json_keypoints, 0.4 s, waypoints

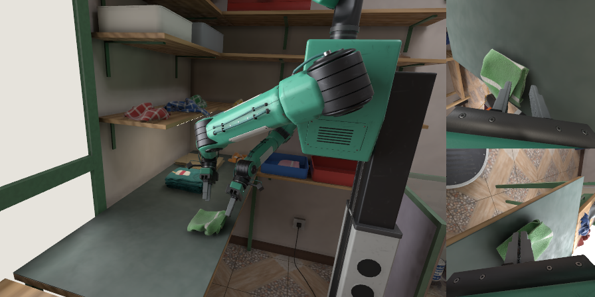R 368 -37 852, 14 65 -74, -2 75 66, 3. L 484 -87 874, -17 57 -80, 2 -81 -58, 34. Base. Camera 141 830 1387, 28 -92 -28, -95 -30 5
{"right": {"points": [350.2, -115.2, 940.7, 367.8, -45.2, 844.2, 367.2, -28.2, 859.0]}, "left": {"points": [504.8, -155.3, 970.5, 484.8, -108.5, 858.5, 483.6, -65.0, 889.8]}, "base": [0.0, 0.0, 0.000]}

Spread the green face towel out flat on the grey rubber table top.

{"right": {"points": [361.3, -137.0, 938.5, 378.9, -67.2, 841.8, 378.4, -49.7, 857.2]}, "left": {"points": [504.8, -155.5, 970.4, 484.9, -108.6, 858.5, 483.6, -65.1, 889.8]}}
